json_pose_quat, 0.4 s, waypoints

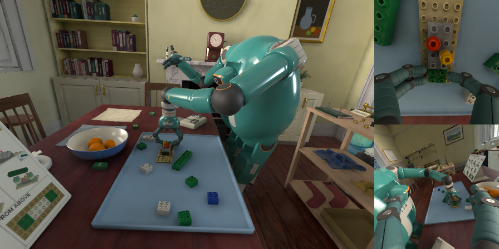R 352 -217 375, 8 99 -11, 95 -11 -28, 126, tips 0 -75 146, 12 74 147, -12 74 147. L 435 101 26, 2 -1 -100, 97 -25 2, 35, tips 0 28 129, 12 -25 130, -12 -25 130. Base. Camera 526 843 427, -22 -90 -37, -98 21 5
{"right": {"position": [0.352, -0.217, 0.375], "rotation": [0.518, -0.614, -0.421, -0.420], "gripper": 0.126, "thumb": [0.000, -0.075, 0.146], "index": [0.012, 0.074, 0.147], "middle": [-0.012, 0.074, 0.147]}, "left": {"position": [0.435, 0.101, 0.026], "rotation": [0.008, 0.790, 0.613, 0.004], "gripper": 0.035, "thumb": [0.000, 0.028, 0.129], "index": [0.012, -0.025, 0.130], "middle": [-0.012, -0.025, 0.130]}, "base": [0.000, 0.000, 0.000]}

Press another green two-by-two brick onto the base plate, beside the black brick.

{"right": {"rotation": [0.520, -0.613, -0.423, -0.419]}, "left": {"position": [0.430, 0.126, 0.083], "rotation": [0.005, 0.761, 0.649, 0.002], "gripper": 0.052, "thumb": [0.000, 0.035, 0.131], "index": [0.012, -0.034, 0.132], "middle": [-0.012, -0.034, 0.132]}}
